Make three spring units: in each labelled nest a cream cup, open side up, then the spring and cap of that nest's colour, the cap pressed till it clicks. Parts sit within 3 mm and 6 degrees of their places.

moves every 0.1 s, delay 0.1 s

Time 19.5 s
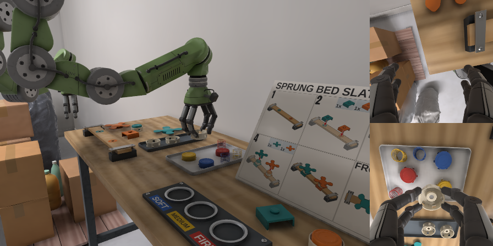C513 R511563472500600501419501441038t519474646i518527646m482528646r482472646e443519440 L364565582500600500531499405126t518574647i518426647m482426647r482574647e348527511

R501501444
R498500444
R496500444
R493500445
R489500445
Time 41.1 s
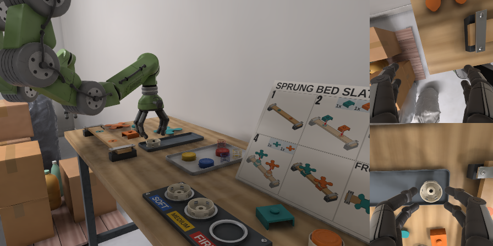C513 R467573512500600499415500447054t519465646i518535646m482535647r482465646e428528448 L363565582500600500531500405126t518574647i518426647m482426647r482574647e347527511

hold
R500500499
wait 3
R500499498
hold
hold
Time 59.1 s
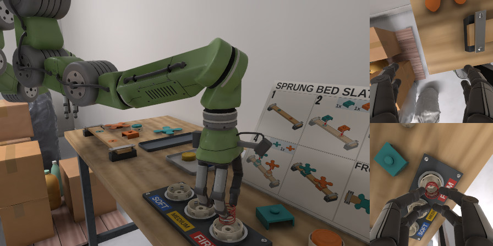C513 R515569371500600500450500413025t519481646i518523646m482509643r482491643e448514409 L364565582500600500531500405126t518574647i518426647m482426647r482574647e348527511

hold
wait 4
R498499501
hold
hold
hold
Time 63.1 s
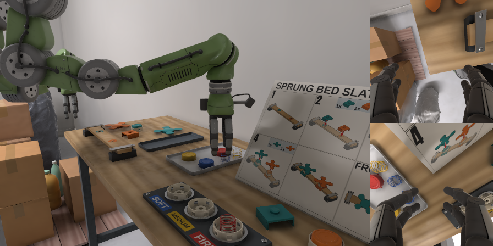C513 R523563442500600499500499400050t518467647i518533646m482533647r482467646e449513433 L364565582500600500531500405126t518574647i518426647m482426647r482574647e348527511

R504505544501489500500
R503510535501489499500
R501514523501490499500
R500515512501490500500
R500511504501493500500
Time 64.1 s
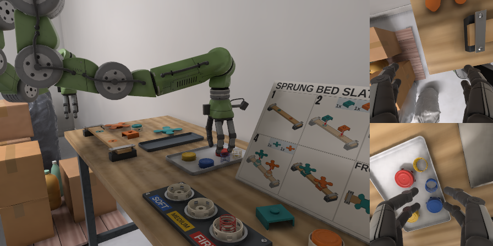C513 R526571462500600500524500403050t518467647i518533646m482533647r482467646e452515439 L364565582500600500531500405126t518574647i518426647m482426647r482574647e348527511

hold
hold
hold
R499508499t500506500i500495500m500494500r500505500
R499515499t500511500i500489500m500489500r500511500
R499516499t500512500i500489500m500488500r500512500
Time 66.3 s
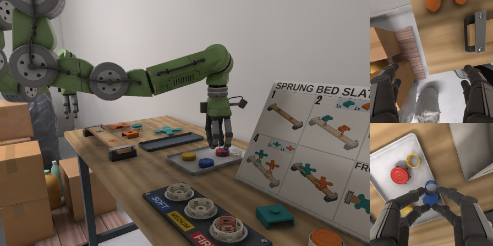C513 R522565455501600500516500401025t518480647i518522647m482509643r482490643e446515435 L364565582500600500531500405126t518574647i518426647m482426647r482574647e348527511

R475495449500508501500
R475499449500508501500
R474500449499507501500e474507487
R472500450499507501500
R470500453499508501500e474506493
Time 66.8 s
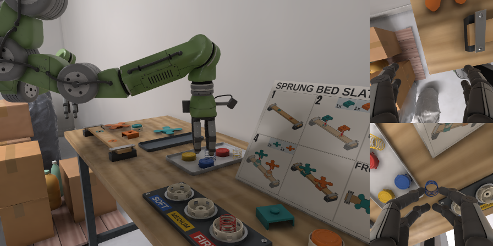C513 R508563429501600501503501400025t518480647i518522647m482509643r482490643e431517427 L364565582500600500531500405126t518574647i518426647m482426647r482574647e348528511

R468501456499508501500e474505496
R469504463499507501500e475505499
R472507472499507500500e478504501
R479511481499507500500
R486512489500507501500
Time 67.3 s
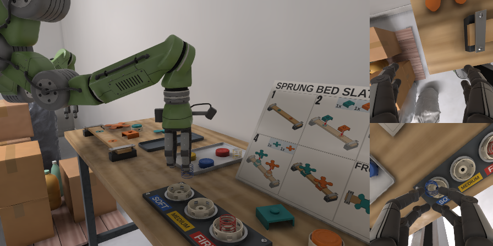C513 R493566410501600500489500401025t518480647i518522647m482509643r482490643e418520427 L363565582500600500531500405126t518574647i518426647m482426647r482574647e348528511

R493510494500505501500
R498506497
R500502499
hold
hold
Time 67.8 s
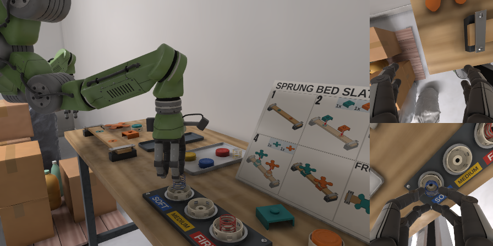C513 R490569408500600500483500401025t518480647i518522647m482509643r482490643e417521427 L364565582500600500531500405126t518574647i518426647m482426647r482574647e348528511

R499503500
R499506501
R499508501
R500509500
R499508499
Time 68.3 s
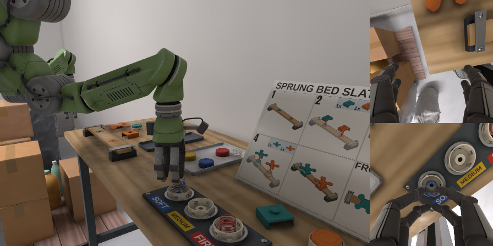C513 R490573409500600500483500401025t518480647i518522647m482509643r482490643e417523427 L364565582500600500531500405126t518574647i518426647m482426647r482574647e348528511

R500505499
hold
hold
R499500499
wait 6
Rt500504499i500494498
R500499499t500501500i500499500
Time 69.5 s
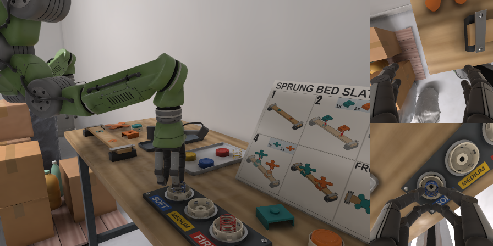C513 R490574408500600500483500401025t518480647i518522647m482509643r482490643e417524427 L364565582500600500531500405126t518574647i518426647m482426647r482574647e348528511

R500498499t500499500i500501500m500501500r500499500
R499498499t500498500i500502500m500502500r500498500
R499498499t500498499i500502499m500503500r500497500
R499497500500501500500t500497499i500503499m500504500r500496500
R500494500500504500500t500492500i500508500m500515502r500487502
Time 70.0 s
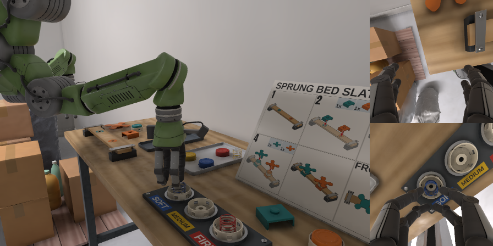C513 R490573408500600500483500401030t518478647i518524646m482510643r482488643e417523427 L364565582500600500531500405126t518574647i518426647m482426647r482574647e348528511

R500489500500507500500t500490500i500511500m500519503r500482503
R501483501500512500500i500507500m500518502r500483503
R502479503500516500500i500503500m500512502r500489502
R505477507500518500500r500494501
R508477511500518500500
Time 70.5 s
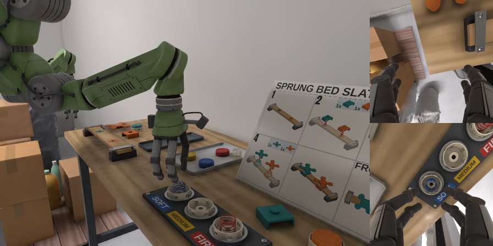C513 R491565409500600500463500407050t518467646i518533646m482531646r482469646e419520427 L364565582500600500531500405126t518574647i518426647m482426647r482574647e348528511

R511481515500518500500
R514486518500518500500
R515492520501518500500
R515496521501518500500
R515498522500517500500
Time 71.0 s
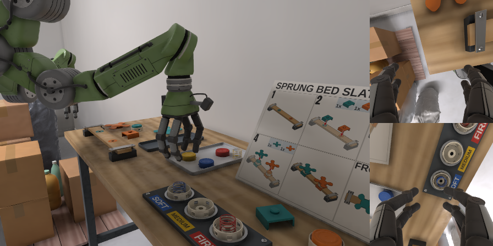C513 R498558419500600500434500425050t518467646i518533646m482532647r482468646e426519427 L364565582500600500531500405126t518574647i518426647m482426647r482574647e348528511

R515499522500517500500
R514499522501518500500e515499503
R514499522501518499500e514497504
R514499522500518499500e514498505
R514500523500518500500e515498506
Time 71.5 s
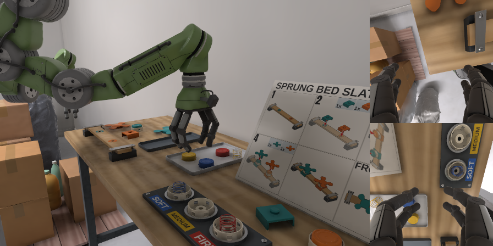C513 R507558431500600500413500450050t518467646i518533646m482532647r482467646e435518429 L364565582500600500531500405126t518574647i518426647m482426647r482574647e348528511

R515499523500518500500e516497506
R515499522501518499500e516497507
R515499522501518499500e516497507
R515499522500518499500e517497508
R515499522500518499500
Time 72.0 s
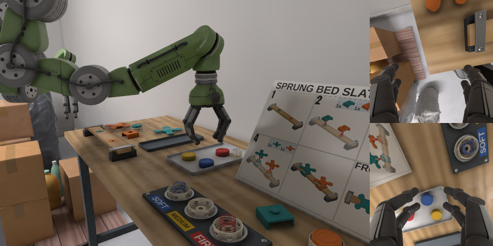C513 R516558444499600500402499482050t518467646i518533646m482532647r482467646e444516433 L364565582500600500531500405126t518574647i518426647m482426647r482574647e348528511

R515499522501518499500
R516499521501518500500
R516499521500518500500
R517499521500518499500
R517499521500517499500
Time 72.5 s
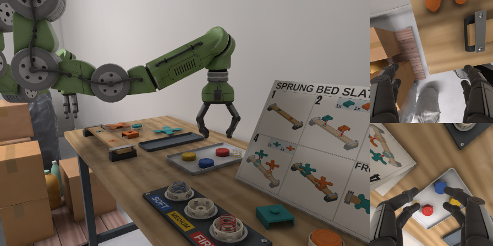C513 R525558456499600499401499516050t518467646i518533646m482532647r482467646e455517438 L364565582500600500531500405126t518574647i518426647m482426647r482574647e348528511

R518499519501517499500
R518499519501518499500
R519500519500518499500
R519501518500518500500
R519505517501518500500
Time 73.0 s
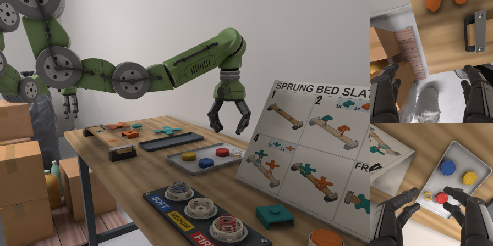C513 R535558466500600499412500547050t518467646i518533646m482532647r482467646e466515444 L364565582500600500531500405126t518574647i518426647m482426647r482574647e348528511

R518509515501518499500
R515514512500518499500
R512518509500518499500
R507519505500518499500
R503517503501518499500
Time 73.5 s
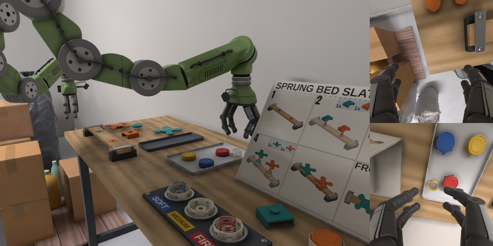C513 R544565473499600499433500574050t518467646i518533646m482532647r482467646e473516448 L364565582500600500531500405126t518574647i518426647m482426647r482574647e348528511

R501514501501518499500
R500510499500517499500
R499506499500511499500
R499502500500505500500
R499500500500502500500
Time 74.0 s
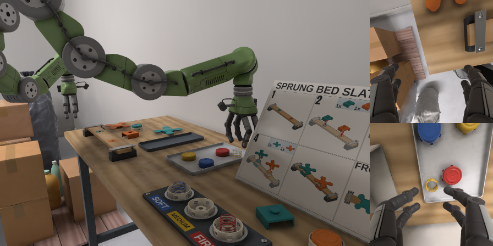C513 R545572474500600500455500589050t518467646i518533646m482532647r482467646e473518448 L364565582500600500531500405126t518574647i518426647m482426647r482574647e348528511

hold
hold
R499499499
R499500499t500502500i500498500m500497500r500503500
R499506499t500508500i500492500m500491500r500508500
R499513500t500512500i500489500m500488500r500512500
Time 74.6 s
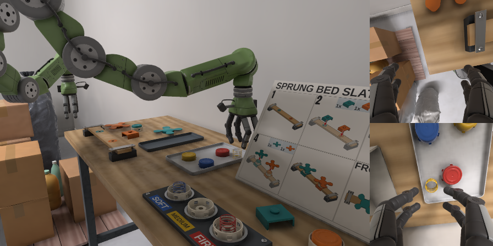C513 R545573474500600500456500590045t518469646i518531646m482530647r482470647e473518448 L364565582500600500531500405126t518574647i518426647m482426647r482574647e348528511

R499514500t500512500i500489500m500488500r500512500
R499511500t500505500i500490500m500494500r500505500
R499506500t500505500i500496500m500495500r500505500
Rt500502499m500497499r500502499
Rt500506498i500494498m500492497r500507498
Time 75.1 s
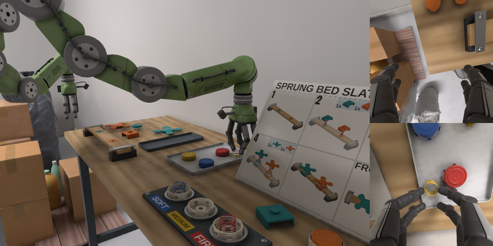C513 R545577474500600500456500590026t518479647i518521647m482518647r482481646e473519448 L364565582500600500531500405126t518574647i518426647m482426647r482574647e348528511

R499501499t500506498i500493497r500507497
Rt500507498i500492497m500494498r500507498
Rr500504499
Ri500492498
hold
R498499499
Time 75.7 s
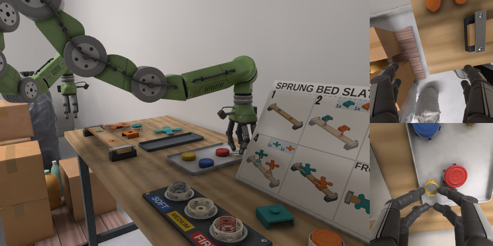C513 R545578474500600500456500590024t518480646i518521646m482511644r482489644e473519448 L364565582500600500531500405126t518574647i518426647m482426647r482574647e348528511

R498491499
R496482497
R490473491t500504499i500493499m500498500r500502500
R482468484t500497502i500503502m500507503r500494503
R472474475
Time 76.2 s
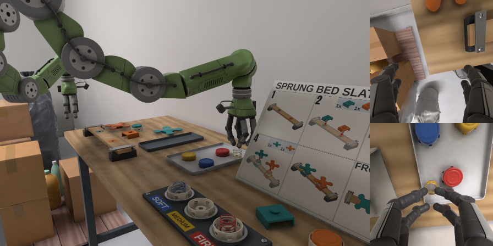C513 R543569472500600500456500590010t518487644i518513644m482510644r482489644e469520446 L364565582500600500531500405126t518574647i518426647m482426647r482574647e348528511

R472486475
R484495486i500502501
Rm500501500
R500500500
hold
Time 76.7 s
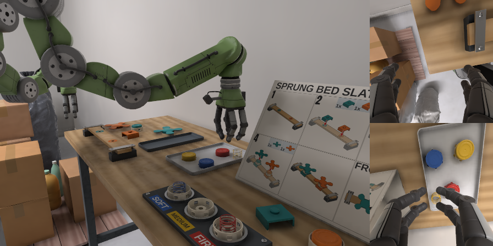C513 R534564464500600500456500590019t518483647i518518647m482517647r482483647e463522442 L363565582500600500531500405126t518574647i518426647m482426647r482574647e348528511

hold
hold
R503498503t500496500i500503500m500503500r500496500
R510498509t500490500i500509500m500509500r500490500
R517499516t500486500i500514500m500514500r500485500
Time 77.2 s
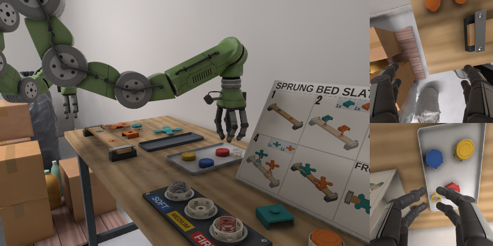C513 R535564465500600500456500590022t518481647i518519647m482519647r482481647e466521444 L363565581500600500531500405126t518574647i518426647m482426647r482574647e348528511

R521501519t500486500i500515500m500515500r500485500
R518507516i500510500
R513513512
R506514507
R502512502
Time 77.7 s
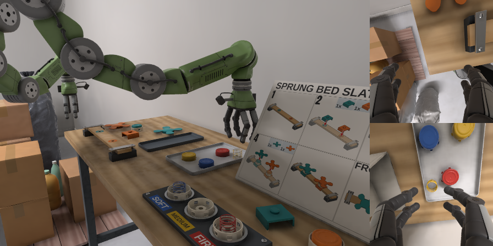C513 R545568473499600499456500590052t518465647i518534647m482534647r482465647e473517448 L364565582500600500531500405126t518574647i518426647m482426647r482574647e348528511

R500508500501500499500
R500503499
hold
hold
hold
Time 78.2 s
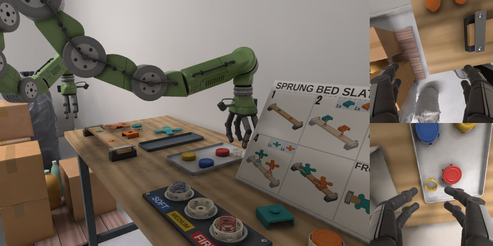C513 R545571474500600500456500590053t518465647i518534647m482535647r482465647e473518448 L364565582500600500531500405126t518574647i518426647m482426647r482574647e348528511

hold
hold
hold
R498499500
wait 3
R500507499t500506500i500494500m500494500r500506500
R500514500t500511500i500489500m500489500r500511500
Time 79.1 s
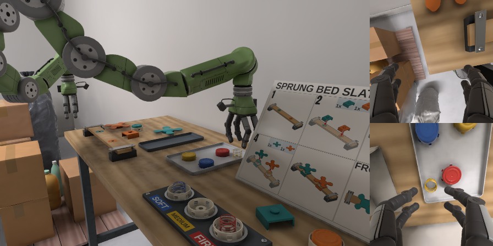C513 R545571474500600500456500590053t518465647i518534647m482535647r482465647e473519448 L364565582500600500531500405126t518574647i518426647m482426647r482574647e348528511

R499516500t500512500i500488500m500488500r500512500
R499513500t500512500i500487500m500488500r500513500
R499507500t500503499i500496499m500496499r500504499
Rt500506498i500491497m500491497r500509497
Rt500508497i500488495m500490496r500510496
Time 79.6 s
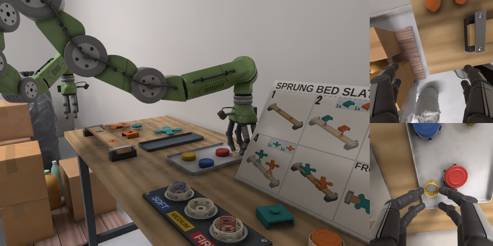C513 R545578474500600500456500590028t518478647i518522647m482521646r482479646e473520448 L364565582500600500531500405126t518574647i518426647m482426647r482574647e348528511

R499499499i500489496
Rt500509498i500489497m500494499
Ri500489497
hold
Ri500488497r500501500
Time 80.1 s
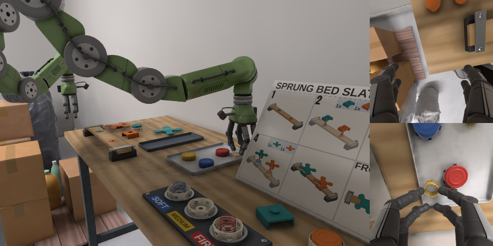C513 R545578474500600500456500590026t518480647i518522646m482511643r482489643e473520448 L364565582500600500531500405126t518574647i518426647m482426647r482574647e348528511

hold
hold
R498490499
R496480497
R490471492
R482468485
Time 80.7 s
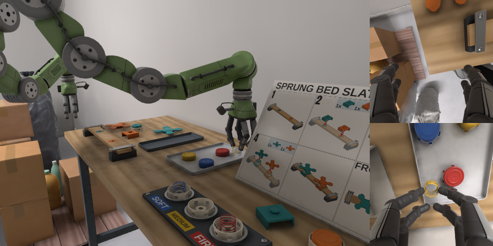C513 R544571472500600500456500590026t518479647i518521647m482511643r482489643e471520447 L364565582500600500531500405126t518574647i518426647m482426647r482574647e348528511

R472475475
R465485467
R464494462
R465498459
R468500457
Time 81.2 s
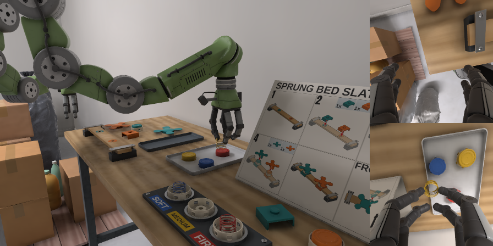C513 R527563455501600501456500590026t518479647i518521647m482511643r482490643e455526437 L363565582500600500531500405126t518574647i518426647m482426647r482574647e348528511

R471501455
R475501453
R478501451
R481500449
R484500448
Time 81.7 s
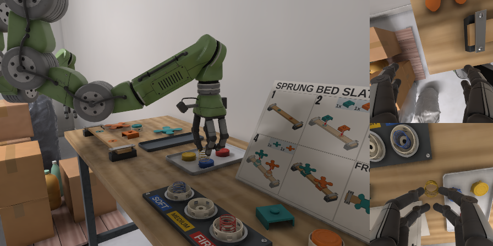C513 R514563430501600501456499590026t518479647i518521647m482511643r482490643e441527428 L364565582500600500531500405126t518574647i518426647m482426647r482574647e348528511

R488500447
R492501447
R496501448
R499501450
R501504455
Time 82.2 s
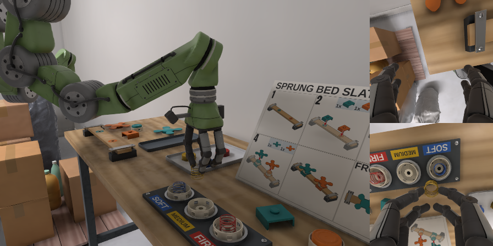C513 R510564403500600501456499590026t518479647i518521647m482511643r482490643e439526421 L364565582500600500531500405126t518574647i518426647m482426647r482574647e348528511

R501507464
R501510475
R501511484
R500508492
R499504498
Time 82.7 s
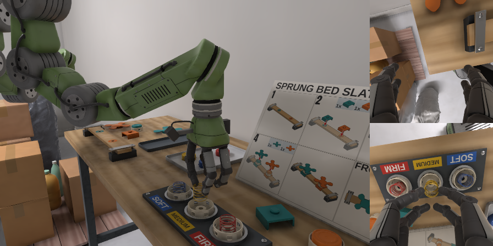C513 R511569391500600501456499590026t518479647i518521647m482511643r482490643e442528417 L364565582500600500531500405126t518574647i518426647m482426647r482574647e348528511

R499501500
hold
hold
R499505500
R499511500
R499512499
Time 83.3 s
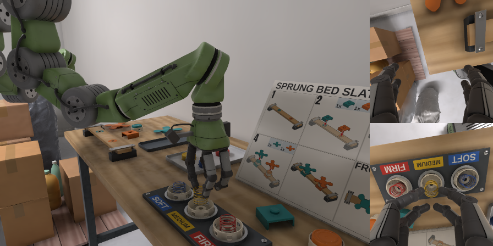C513 R511571391500600500456500590026t518479647i518521647m482511643r482490643e442529417 L364565582500600500531500405126t518574647i518426647m482426647r482574647e348528511

R499510500
R499507499
R499505500
hold
hold
